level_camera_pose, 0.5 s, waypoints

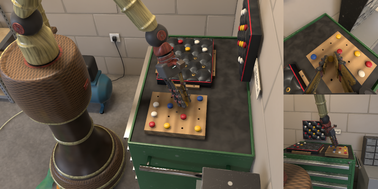R 74 855 728, 31 87 -39, -77 0 -64, 22. Camera 899, -8 74 67, 99 11 0
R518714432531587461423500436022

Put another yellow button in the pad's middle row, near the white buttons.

R523705448536587465431500428000
